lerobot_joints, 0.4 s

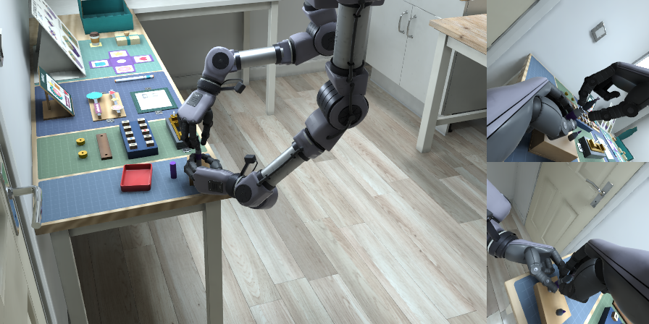R joints -26 -2 111 -155 58 133, 294 -82 119, -2 0 -100, 79 61 -1, 14, tips 15 33 124, 22 61 125, 5 62 126, -11 40 64, -27 37 58. L joints -11 -9 56 119 -56 -57, 298 -78 75, 14 -99 0, -99 -14 0, 10, tips 15 -34 124, 21 -59 125, 5 -59 125, -12 -43 55, -28 -40 51. Torso joints 707. Base. Camera 444 1184 854, -18 -83 -53, -98 21 1
{"right_j1.pos": -26.1, "right_j2.pos": -2.1, "right_j3.pos": 110.6, "right_j4.pos": -155.5, "right_j5.pos": 57.6, "right_j6.pos": 133.0, "right_grip.pos": 14, "right_thumb_x.pos": 14.6, "right_thumb_y.pos": 32.6, "right_thumb_z.pos": 124.2, "right_index_x.pos": 21.7, "right_index_y.pos": 61.0, "right_index_z.pos": 125.3, "right_middle_x.pos": 5.0, "right_middle_y.pos": 61.9, "right_middle_z.pos": 125.6, "right_ring_x.pos": -11.3, "right_ring_y.pos": 39.6, "right_ring_z.pos": 64.1, "right_little_x.pos": -27.0, "right_little_y.pos": 37.2, "right_little_z.pos": 57.9, "left_j1.pos": -10.6, "left_j2.pos": -9.0, "left_j3.pos": 55.9, "left_j4.pos": 119.3, "left_j5.pos": -55.8, "left_j6.pos": -57.5, "left_grip.pos": 10, "left_thumb_x.pos": 15.0, "left_thumb_y.pos": -34.4, "left_thumb_z.pos": 124.1, "left_index_x.pos": 21.5, "left_index_y.pos": -58.7, "left_index_z.pos": 125.2, "left_middle_x.pos": 5.0, "left_middle_y.pos": -59.1, "left_middle_z.pos": 124.6, "left_ring_x.pos": -11.8, "left_ring_y.pos": -43.0, "left_ring_z.pos": 55.4, "left_little_x.pos": -27.7, "left_little_y.pos": -39.8, "left_little_z.pos": 50.5, "t1.pos": 706.7, "forward.pos": 0.0, "left.pos": 0.0, "turn_left.pos": 0.0}

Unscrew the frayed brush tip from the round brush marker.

{"right_j1.pos": -28.7, "right_j2.pos": -5.1, "right_j3.pos": 112.9, "right_j4.pos": -162.8, "right_j5.pos": 53.1, "right_j6.pos": 142.7, "right_grip.pos": 14, "right_thumb_x.pos": 14.7, "right_thumb_y.pos": 32.4, "right_thumb_z.pos": 124.3, "right_index_x.pos": 21.7, "right_index_y.pos": 60.8, "right_index_z.pos": 125.7, "right_middle_x.pos": 5.0, "right_middle_y.pos": 62.0, "right_middle_z.pos": 125.8, "right_ring_x.pos": -11.4, "right_ring_y.pos": 39.7, "right_ring_z.pos": 65.3, "right_little_x.pos": -27.1, "right_little_y.pos": 37.4, "right_little_z.pos": 59.0, "left_j1.pos": -10.6, "left_j2.pos": -8.9, "left_j3.pos": 55.8, "left_j4.pos": 119.4, "left_j5.pos": -55.8, "left_j6.pos": -57.6, "left_grip.pos": 0, "left_thumb_x.pos": 18.4, "left_thumb_y.pos": -62.7, "left_thumb_z.pos": 111.5, "left_index_x.pos": 20.5, "left_index_y.pos": -43.2, "left_index_z.pos": 119.4, "left_middle_x.pos": 5.0, "left_middle_y.pos": -48.3, "left_middle_z.pos": 119.8, "left_ring_x.pos": -11.6, "left_ring_y.pos": -42.6, "left_ring_z.pos": 55.7, "left_little_x.pos": -27.5, "left_little_y.pos": -39.9, "left_little_z.pos": 50.5, "t1.pos": 706.6, "forward.pos": 0.0, "left.pos": 0.0, "turn_left.pos": 0.0}
